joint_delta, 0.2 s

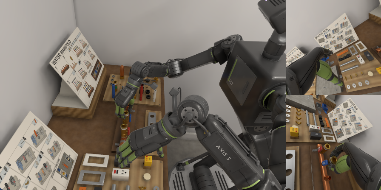R joints 49 19 -42 89 48 -77 1, 554 -47 931, -2 3 -100, 73 68 0, 20, tips 14 27 124, 24 62 125, 6 63 125, -10 43 56, -22 42 51. L joints 74 59 -50 107 64 -90 39, 519 299 1113, 0 0 -100, -100 0 0, 96, tips 15 12 123, 21 -106 124, 4 -106 125, -13 -107 122, -28 -104 102. Torso joints 450. Base. Camera 584 650 1635, -11 -76 -64, -99 8 8

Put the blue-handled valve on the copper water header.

R496500499498498505498485t501516496i499492497m500491497r500500500l500500500 B500500500
